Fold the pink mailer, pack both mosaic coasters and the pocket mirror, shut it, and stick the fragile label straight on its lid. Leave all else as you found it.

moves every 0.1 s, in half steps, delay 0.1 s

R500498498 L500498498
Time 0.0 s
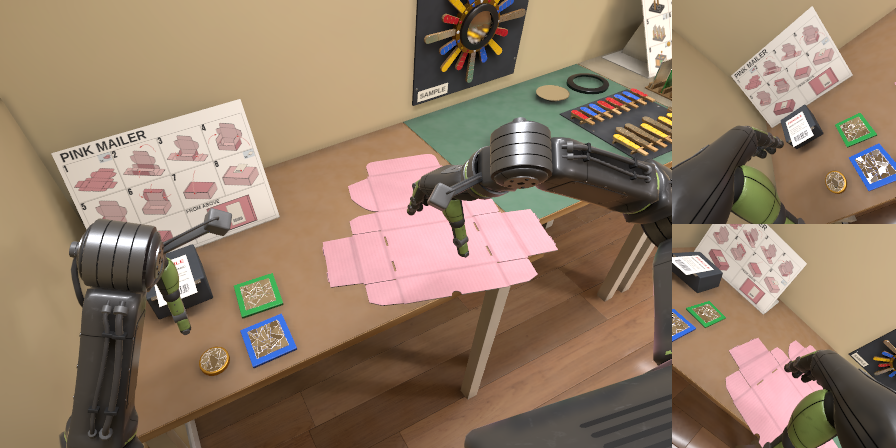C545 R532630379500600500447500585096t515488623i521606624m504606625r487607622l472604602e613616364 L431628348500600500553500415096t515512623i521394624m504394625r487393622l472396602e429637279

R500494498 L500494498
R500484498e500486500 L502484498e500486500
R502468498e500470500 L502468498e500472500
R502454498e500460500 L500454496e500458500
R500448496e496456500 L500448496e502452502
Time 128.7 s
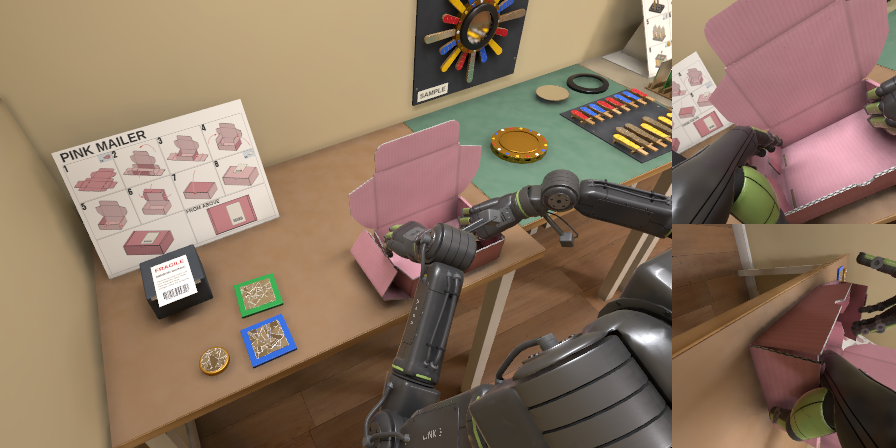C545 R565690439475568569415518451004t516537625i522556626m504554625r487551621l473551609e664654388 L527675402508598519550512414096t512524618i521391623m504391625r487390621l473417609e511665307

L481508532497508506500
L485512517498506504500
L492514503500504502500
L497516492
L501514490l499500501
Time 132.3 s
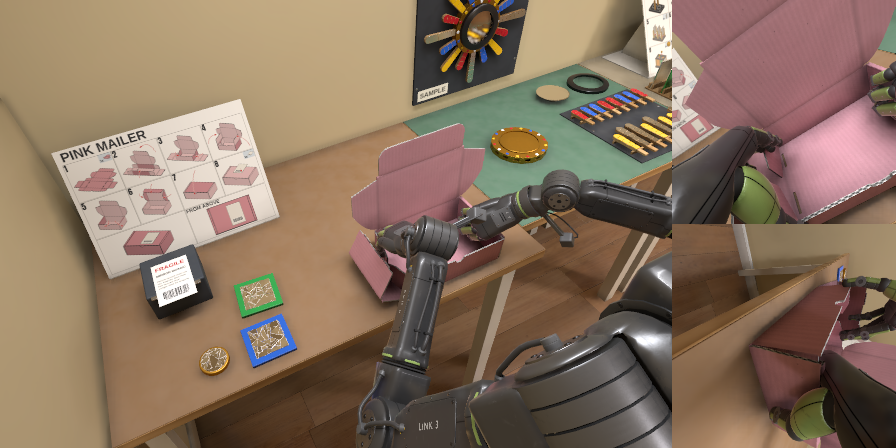C545 R565690439475568569415518451004t516537625i522557626m504554625r487551621l473551609e664654388 L524679405508599510545506411096t516504623i521391623m504391625r489384618l473417609e509663311

Lt506487502
hold
hold
hold
hold
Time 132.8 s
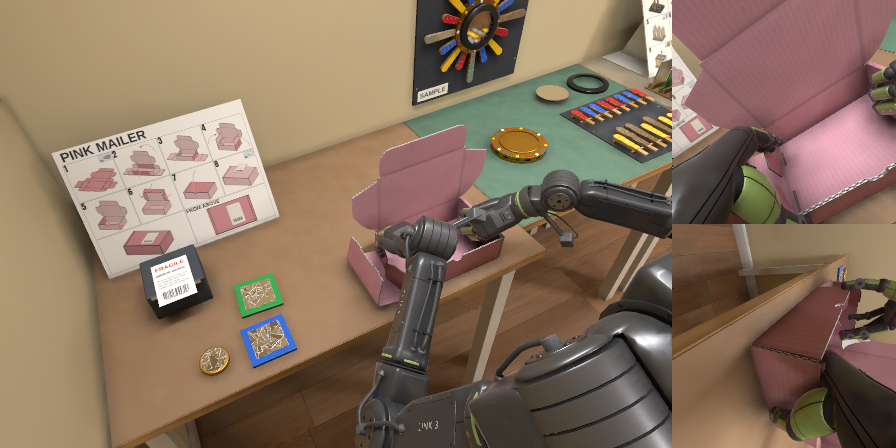C545 R565690439475568569415518451004t516537625i522556626m504554625r487551621l473551609e664654388 L524679404508599510545505411094t518500625i521391623m504391625r489384618l473417609e509663311

hold
hold
hold
hold
R502508498502498500500
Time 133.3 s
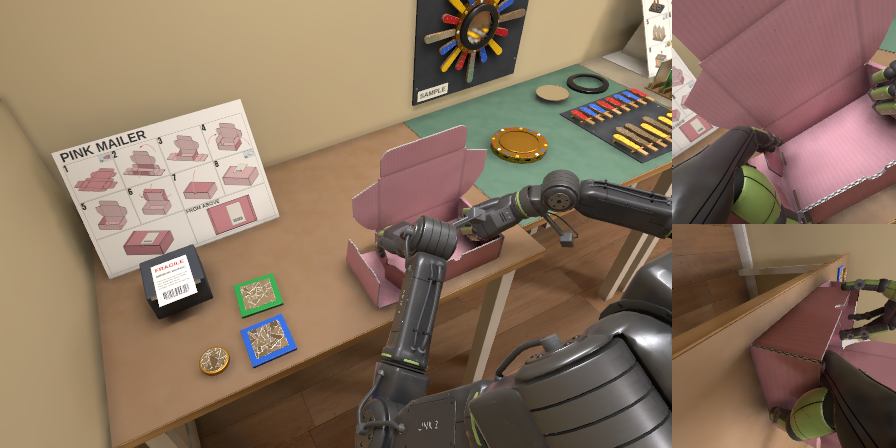C545 R566690439475568569415518451004t516537625i522557626m504554625r487551621l473551609e664654388 L524679404508599510545505411092t519498625i521391623m504391625r489384618l473417609e509663311

R502510498
R502514498504498502500
R502518498506498503500
R502520498506498503500
R502524500506498501500t502527488i498485494m500494497r501497499
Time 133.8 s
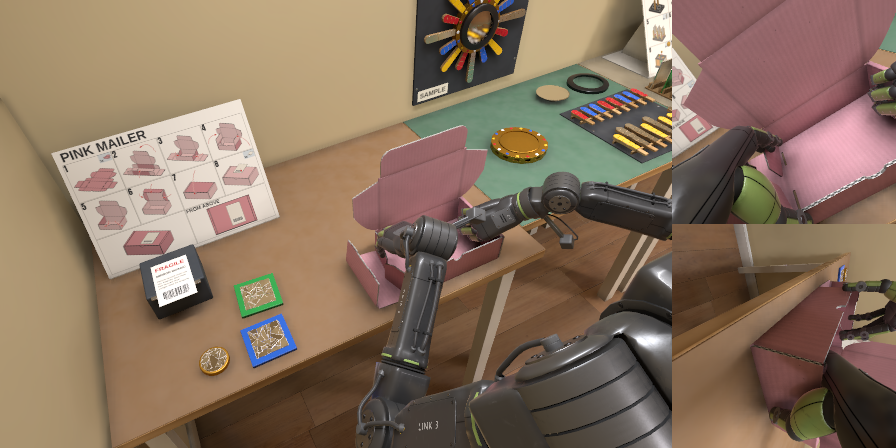C545 R565690439475566571414518452004t516536625i522556626m504554625r487551621l473551609e664654387 L524679404508599510545505411092t519498625i521391623m504391625r489384618l473417609e509663311

R504526500508496503500
R504526500
R504528500
hold
hold
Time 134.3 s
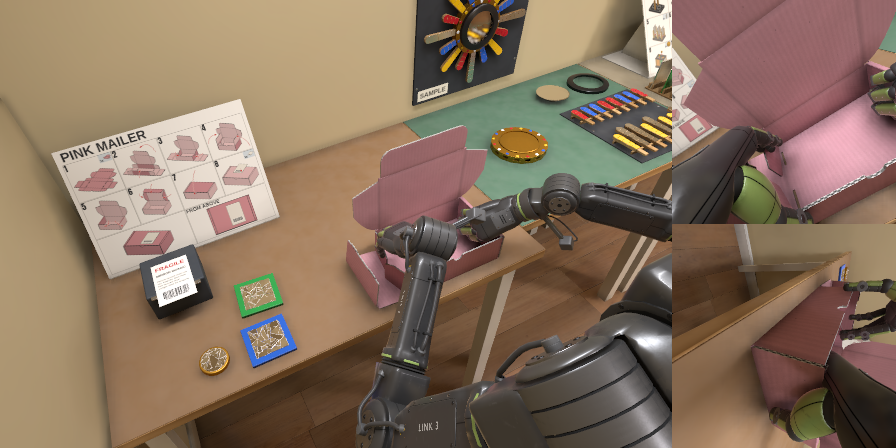C545 R565690439475566571414519452004t516536625i520556625m504554625r487551621l473551609e664654387 L524679404508599510545505411091t520497625i521391623m504391625r489384618l473417609e509663311

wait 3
R504532500512498505500
R504536500515498507500 L500510502
R504538500515496507500 L504500498
R504540500515494507500 L507486493
R506540501515494507500 L513470487
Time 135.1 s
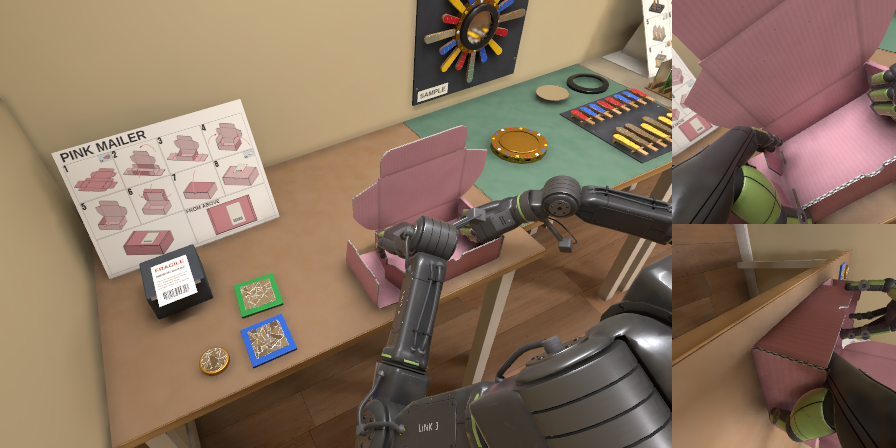C545 R565690439475564573413519454004t516535625i520555625m504553624r487550621l473551609e664655386 L524679404509599509545504411090t520496625i521391623m504391625r489384618l473417609e509663311

R506540501 L515462485t500496500r501500500
L509474491t501498500r499500500
Lr499500500
L500500502r500501500
hold
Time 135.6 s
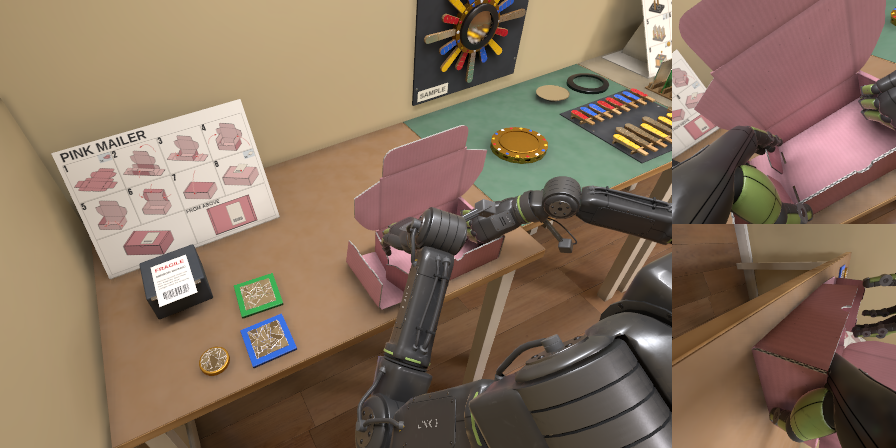C545 R565690438474564573414519452004t516536625i520555625m504553624r487550621l473551609e664655386 L527673400510599508545502411084t522490625i521391623m504391625r487388619l473417609e508662312

hold
R500502504500500500500
hold
hold
R502502498
hold
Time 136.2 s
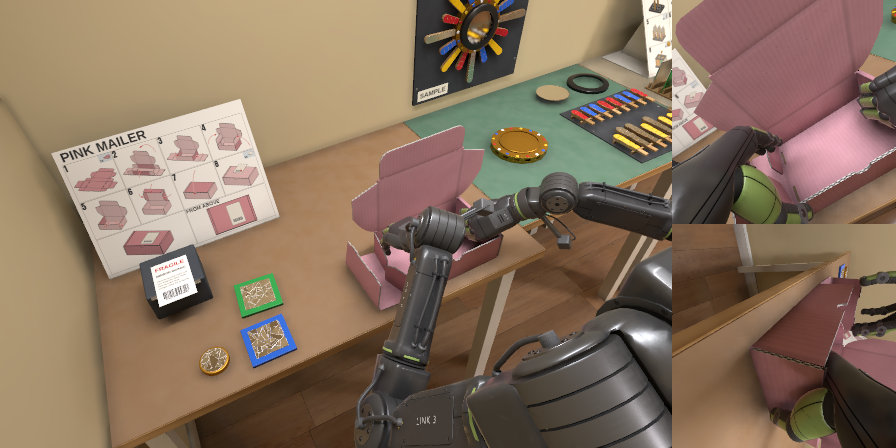C545 R565690439475566571414519452004t515536624i520556626m503554625r487551621l473551609e664654387 L527673401510599507545502411084t523490625i521391623m504391625r488389619l473417609e508662312

R504510498506500503500
R508528497515498507500
R510542497519498508500 L502498500
R512544499516498505500 L502498500
hold
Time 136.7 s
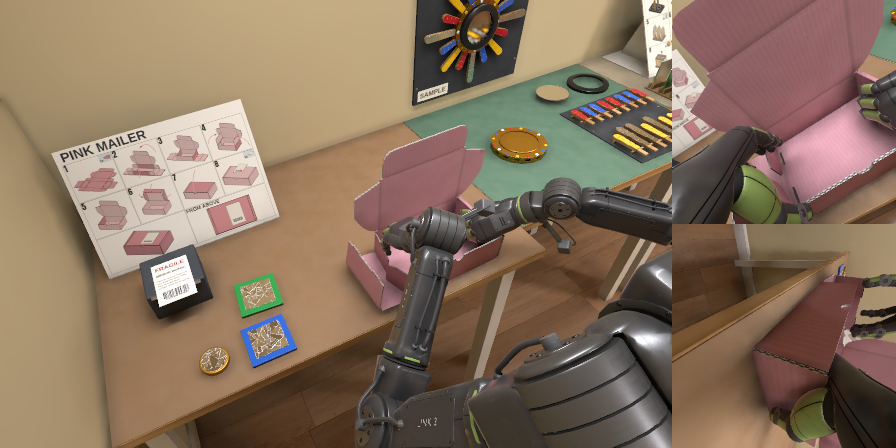C545 R564690439472561574414518453004t516536624i520556625m504554625r487551621l473551609e665655386 L527673400510599507545502411084t523490625i521391623m504391625r488389619l473417609e509662312

R512546501
hold
hold
hold
L502500504
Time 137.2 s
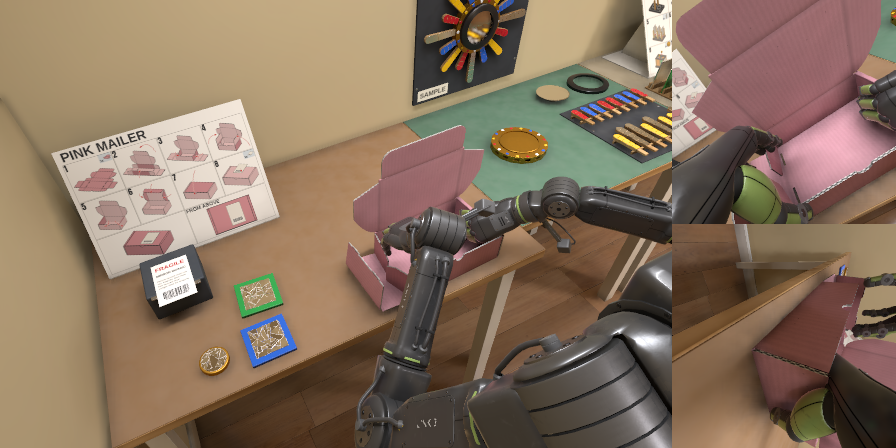C545 R564690439473563573414518452004t515536624i520556626m504554625r487551621l473551609e664655386 L527673400510599507545502411084t523490625i521391623m504391625r488389619l473417609e509662312

L503500506
hold
hold
R512538499514498505500 L488494499498514504500t496506500i500505502m500505501r499508502l500496500
R512534499510498503500 L474488496495530510500t492510499i500513503m500510501r499513502l499484496
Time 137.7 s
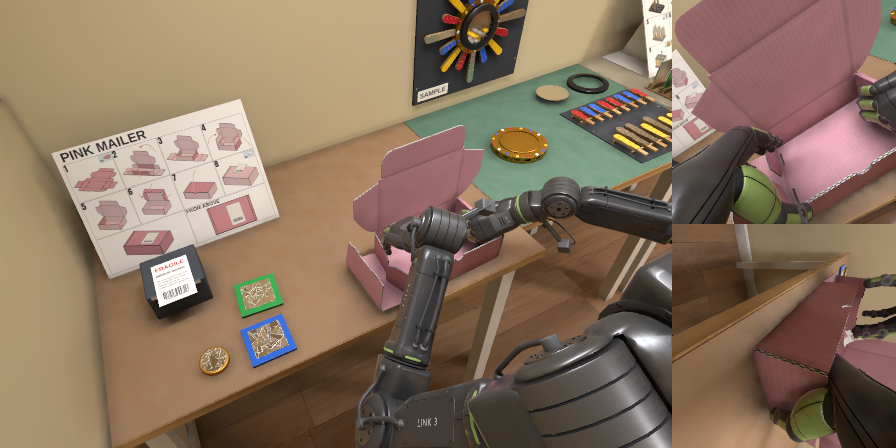C545 R564690439473563573414518452004t515536624i520556626m504554625r487551621l473551609e664655386 L527673401510599507544502410084t523490625i521391623m504391625r488389619l473417609e509662312

R512530499508498503500 L455480494493548515500t493503500i500505502m500504501r499509502l499483496
R512526499506500503500 L445476491493564515500t496506499i500502501m500504500r500506501l500493498
L445482489497574510500i500504500m500504500r500506500
R510524499508498501500 L451492488500580504500i500505500m500504500r500505500
L455498490502582500500m500505500
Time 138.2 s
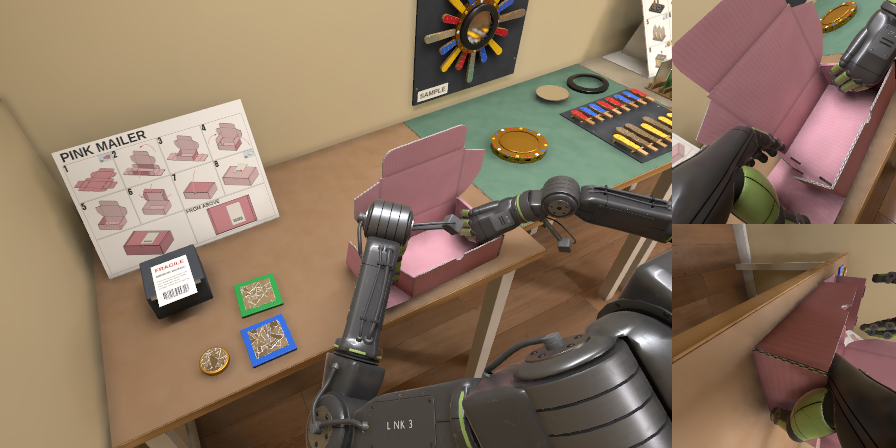C545 R564690439473564572414518452004t515536624i519556626m503554625r487551621l473551609e665655387 L514669398500600500491500400083t515500625i521402626m504400625r488403622l473407608e494653308

L457498492504584498500i500502499m500505500r500501500
L459498492504582498500t500492501i500502501m500502500
L461500491504578498500t500501500i500502500m500502500
L469508493504564498500t500501500
L480520496504548498500
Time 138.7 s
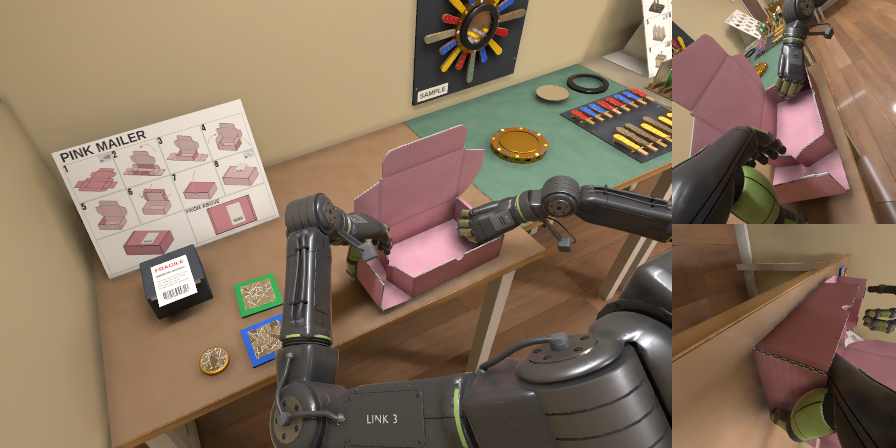C545 R564690439473564572414518452004t515536624i519556626m503554625r487551621l473551609e665654387 L502669395503600502427504432077t515498625i521406626m504405625r488405621l473408608e484642308

L488544499506530495500
L494566501505520491500
L496576502505514490500
L500570504505510491500
L517544511504506496500
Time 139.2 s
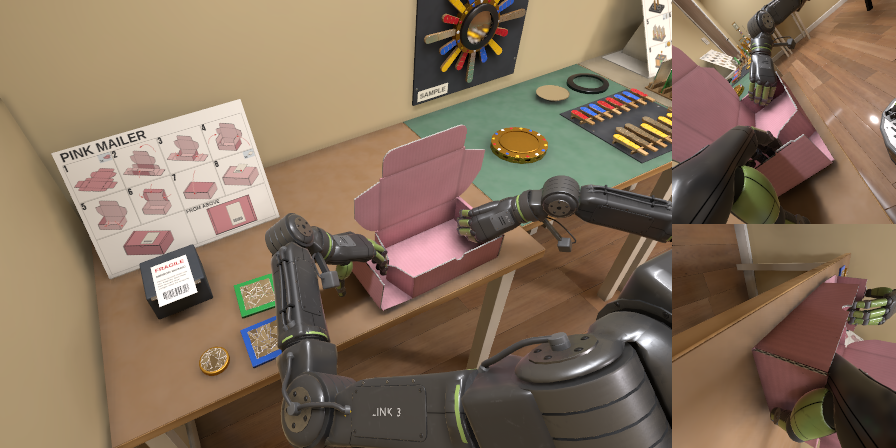C545 R564690439473564572414518452004t515536624i519556626m503554625r487551621l473551609e665654387 L499684395511599506413512452079t515500625i521406625m504405625r488405621l473408608e487644312

L532522517502504500500
L542508522
L542500522500500500500
L527498514
L510498505
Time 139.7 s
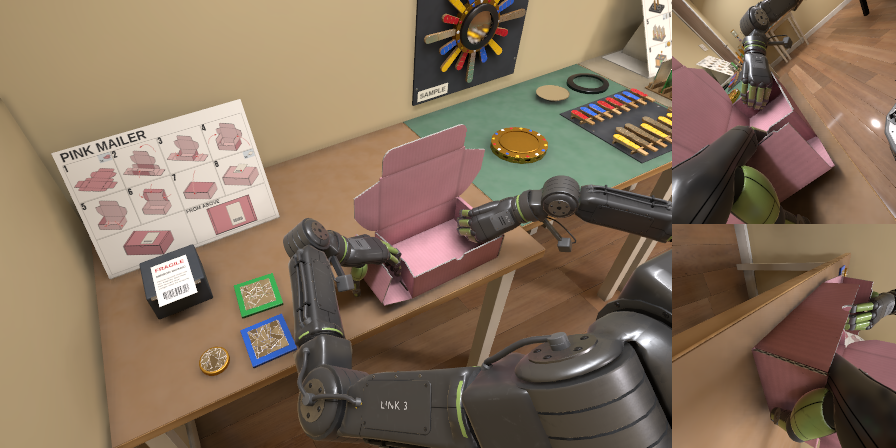C545 R564690439473564572414518452004t515536624i519556626m503554625r487551621l473551609e665654387 L507688400512599507412514454079t515500625i521406625m504406625r488405621l473408608e491647316

hold
hold
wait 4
R510524499508500499500 L510496503
R510524499510500497500 L517494507500498500500
R510524499510498495500 L519488510498498502500
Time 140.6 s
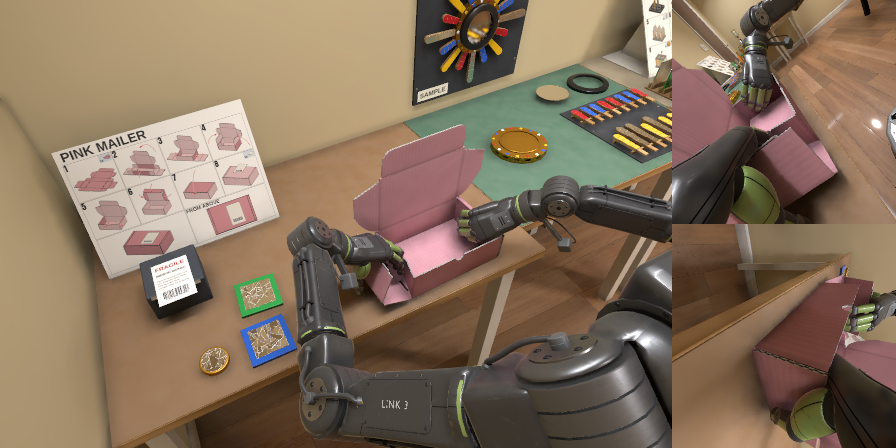C545 R564691439474564573414519452004t515536624i519556626m503554625r487551621l473551609e664655387 L509688400512599507412514454079t515500625i521406625m504406625r488405621l473408608e492648316

R510524499510498497500 L519480510497498506500
L521474512497500508500
L523474512497500506500
L527474514500500502500l499496498
L529476515504500496500l499498499
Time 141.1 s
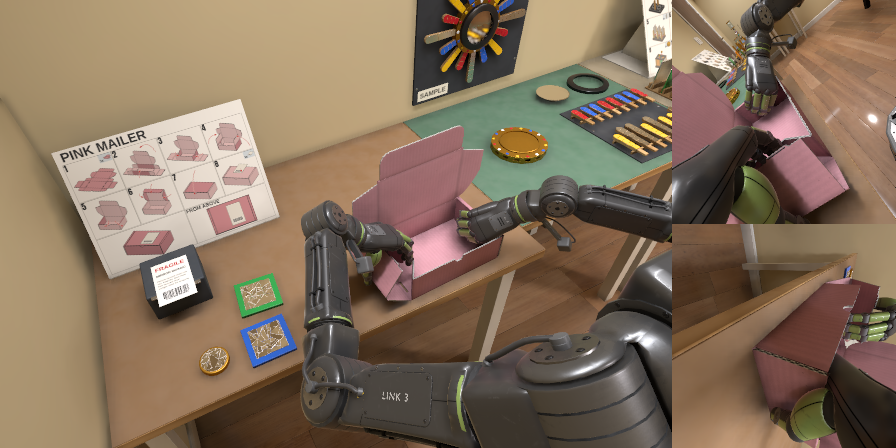C545 R564691439475563573415522452004t515536624i519556626m503554625r487551621l473551609e664655387 L514683403508600504412509452080t515501624i521406626m504406625r488405621l473408608e492646319

L526478518509500483500t500499500l499496499
L520480518514500473500t500498500i500499500
L515486515517500470500
L515488515515500471500
L517490515514500475500
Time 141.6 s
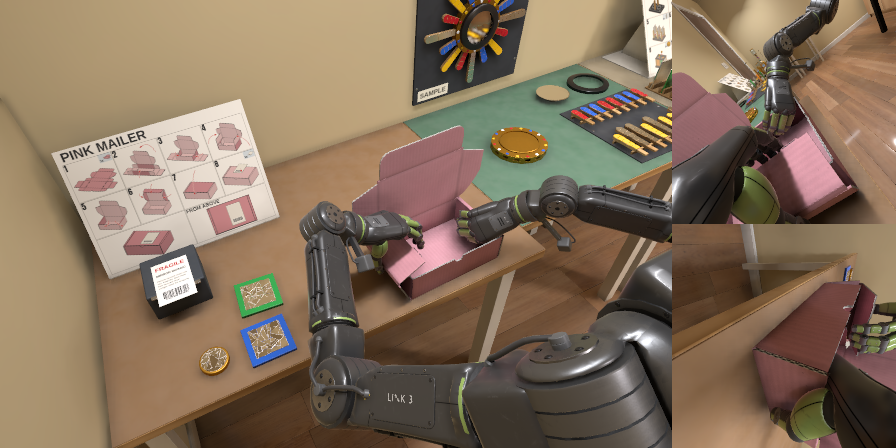C545 R564691439475563573415522452004t515536624i519556626m503554625r487551621l473551609e664655387 L520678408526595515416530455081t515502624i521405625m504406625r488405621l472404607e495649320

L515492513512500479500t499497500
L511494507507500487500
hold
L502500502
Lt499497501
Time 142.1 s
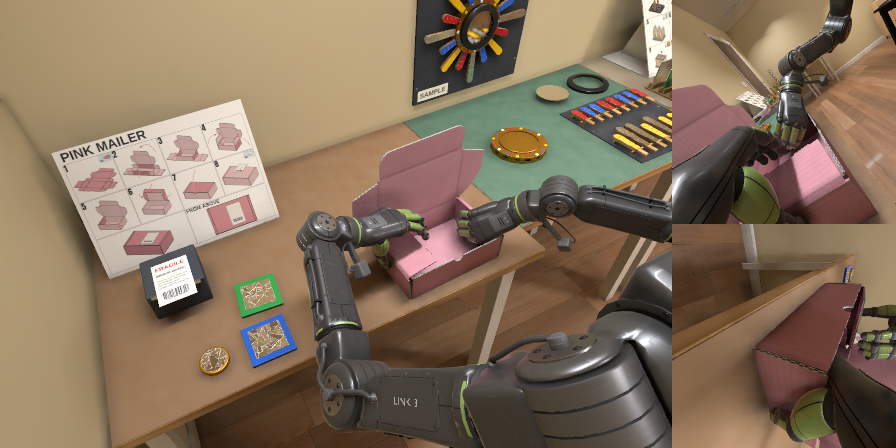C545 R564691439475563573415522452004t515536624i519556626m503554625r487551621l473551609e664655387 L522676410538590521421544457081t515501624i521405625m504406625r488405621l472404607e498651320

Li500505500m500505500r500505500l500501501
L500500504502500498500t500498500
L498502504t500499500m500505500r500505500l500503501
L498502504502502496500t499500500i500504500m500505500r500505500l500505502
L496502502t499500500i500505500m500505500r500505500l500506501
L496502502500500500500m500505500r500505500l499505501
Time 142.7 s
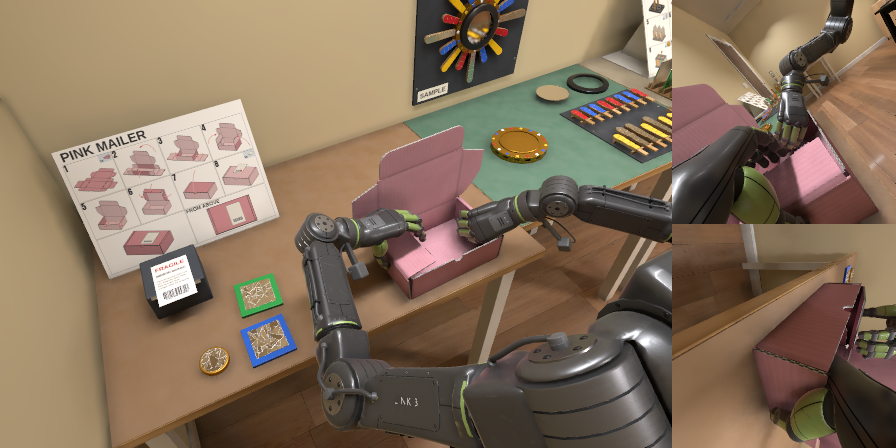C545 R565691439475563573415522452004t515536624i519556626m503554625r487551621l473551609e664655387 L522677410540589522422546458076t515502624i521411625m504411625r488411621l473409609e498651321

L498504502497500506500i500505500m500505500r500505500
L500506502493500515500i500505500m500505500r500505500l500504500
L502506504488500523500i500505500m500505500r500505500
L502510504485500529500i500505500m500505500r500505500l500503500
L503512506483502534500i500505500m500505500r500505500l500503500
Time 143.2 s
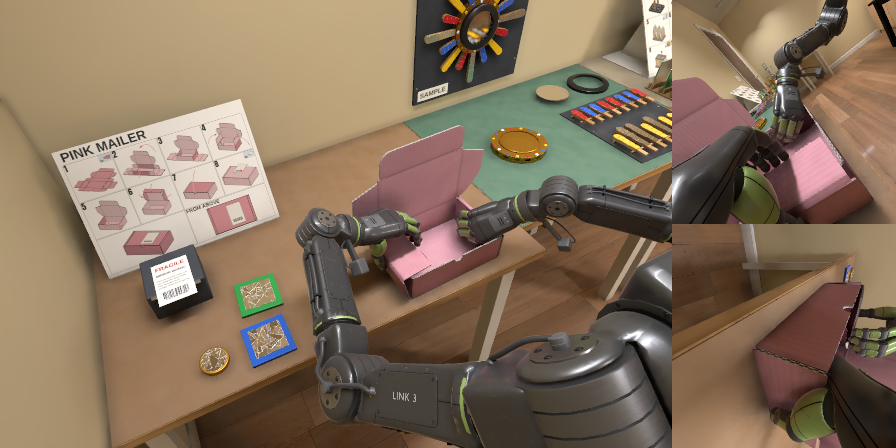C545 R565691439475563573415522452004t515536624i519556626m503554625r487551621l473551609e664655387 L521679410532593517418536456069t515503624i521419625m504419626r488419621l473417610e497649322

L500518504483504534500i500505500m500505500r500505500l500504500
L500522504485506533500i500505500m500505500r500499500
L498528502493514535500i500505500m500506500l500503500
L498530504501522532500i500505500m500505500l500499500
L498526504504516524500i500505500m500505500
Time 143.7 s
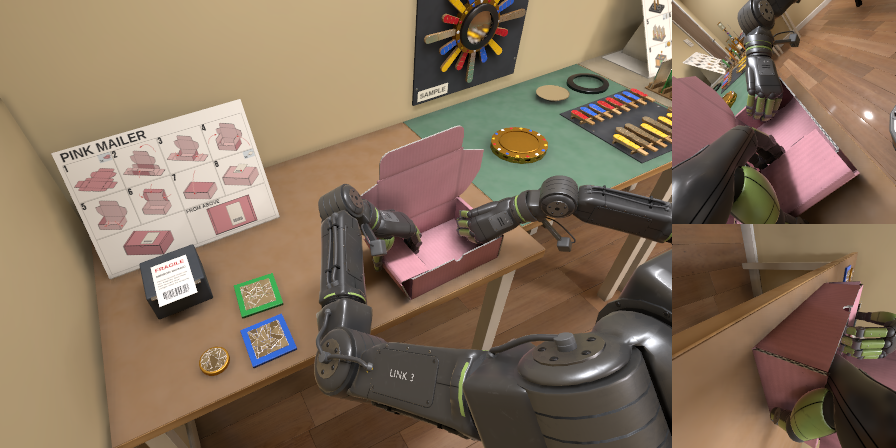C545 R565691439475563573415522452004t515536624i519556626m503554625r487551621l473551609e664655387 L519684411502600504409503459061t515503624i521426626m504427626r488421622l473421609e496645329

L498518502505506514500i500505500m500506500
L496514500505500508500i501500500m500505500
L494514501505498506500i500499500m500506500l499499500
L496514500m500506500
L498510500m500506500
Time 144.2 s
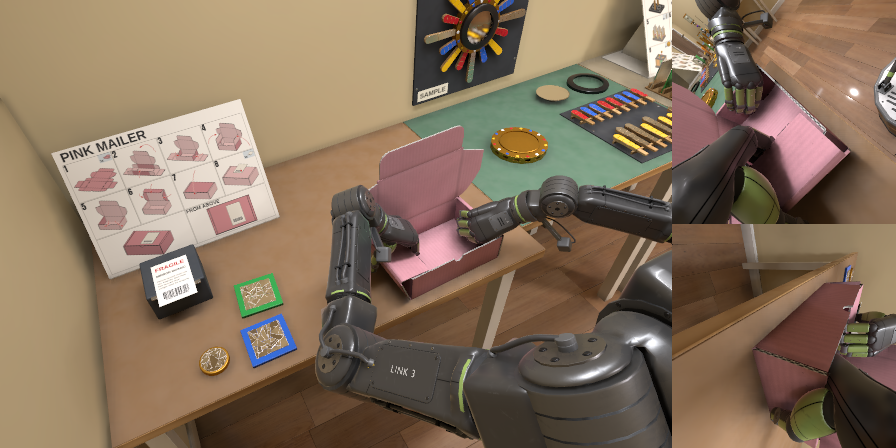C545 R565691439475563573415522452004t515536624i519556626m503554625r487551621l473551609e664655387 L517689412488599509407492464056t515503624i521428626m504435626r488420621l473420609e497645329

L498508498m500506500l500499500
L496506498500502496500m500506500
L494504497503502488500m500506500
L492504497506502481500i500501500m500506500l500499500
L488502495508502477500t500496501i500502500m500501500
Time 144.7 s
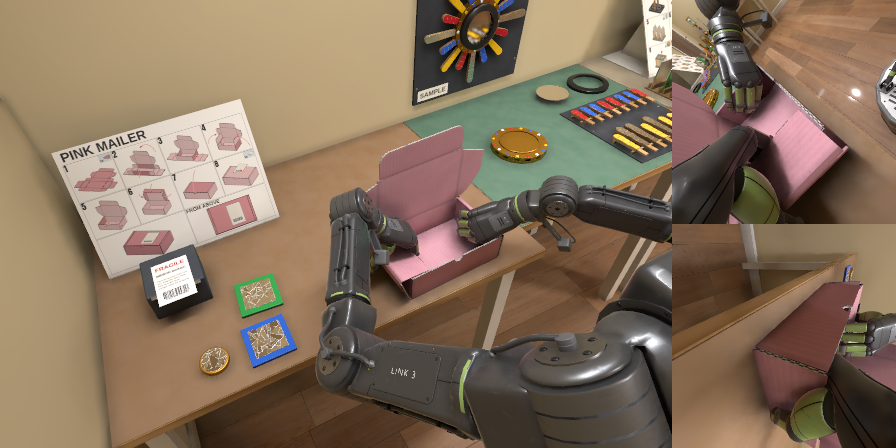C545 R565691439475563573415522452004t515536624i519556626m503554625r487551621l473551609e664655387 L517689412491599510406495465052t515503624i521426626m504444626r488420621l472418609e497645328

L487502493508504477500t501478501i500511498m500504497r500502500
L488502495508504479500t501459497i500520495m500508495r500504500l500501500
L490502495506502481500t502449491i499526492m500512493r500506499
L492504497505502484500t501457491r500506499
L494504499505502486500t500467493i499521494m501510495r500506499l500501500
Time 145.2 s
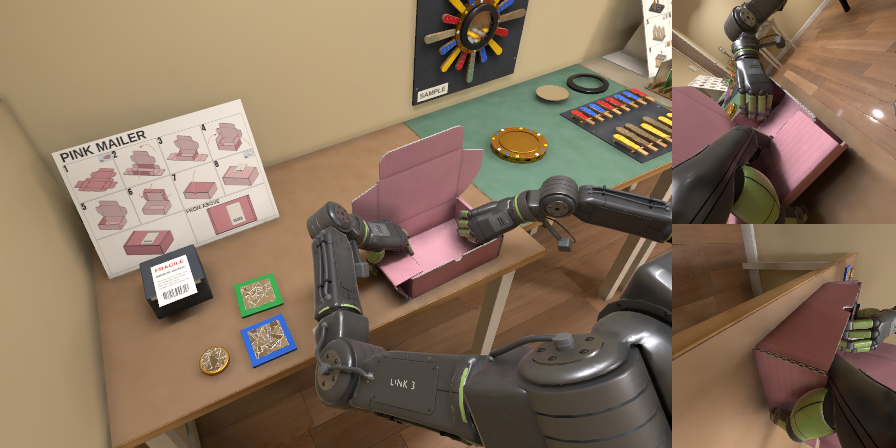C545 R565691439475563573415522452004t515536624i519556626m503554625r487551621l473551609e664655387 L515689411510598517407515467030t517485624i521432623m504449623r488424621l472418609e496647325

L496502498503502490500i500517496r500505500l500502500
Lt499473495r500504500
Li501517496r500504500
hold
Li500518496r500504500l500501500
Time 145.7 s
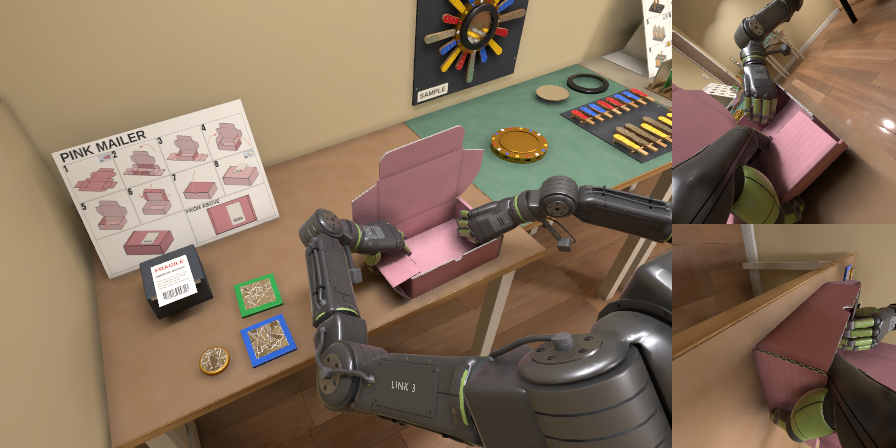C545 R565691439475563574415522452004t515536624i519556626m503554625r487551621l473551609e664655387 L515689411516597519408522468023t517480623i520434622m504450622r488432621l473420609e497648325

Lt498472494i500516496r500504500l500502500
hold
Li500517496m500508497r500504499
hold
L498502498500502500500t499485498i500509499m500505498r500501500l500501500
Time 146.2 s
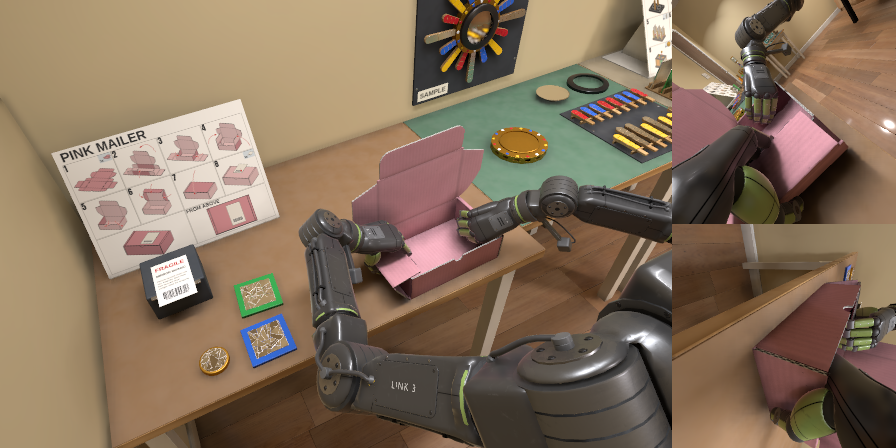C545 R565691439475563574415522453004t515536624i519556626m503554625r487551621l473551609e664655387 L515689411516597519408522468023t517480623i521434622m504450622r488437620l473422609e497648325

L498500498498502502500t500499500i500501500m501501500r500498501l500499500
L496500498496500504500t500502500i500499500m501498500r500496501l500498500
L496496498495498507500t500503500i500498500m500496500r500494500l500495500
L496494496491496509500t500506501i500491501m500485501r500485500l500492500
L493492495489494511500t499515501i500479502m500464501r500484501l500487498
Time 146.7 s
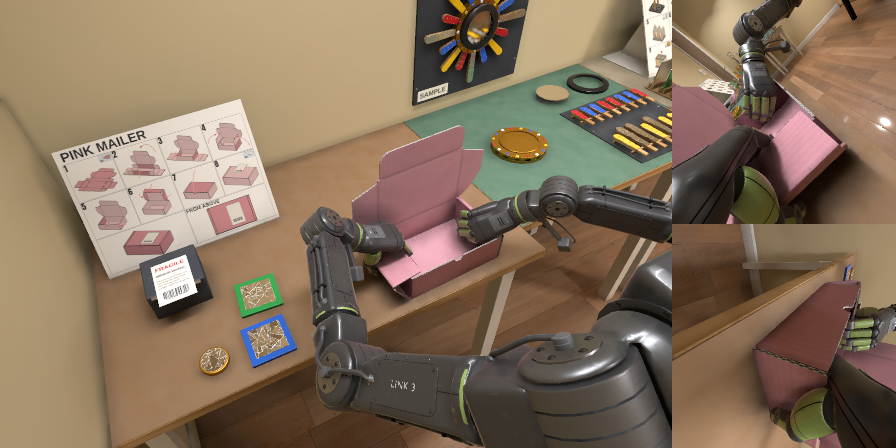C545 R565691439475563574415522453004t515536624i519556626m503554625r487551621l473551609e664655387 L515689411513598517408518466033t517486623i521430623m504446623r488435621l473420609e496647325

L494492497489492511500t498516501i500476502m501465501r500484501
L498490498489492511500t498513500i500481500m500479500r500488501l501493498
L500484498487492511500t498507499i500499500m500496500l500498499
L500472496485492513500t500494501i500504501l500503501
L499460494487494511500t501473500i499514501m500506500
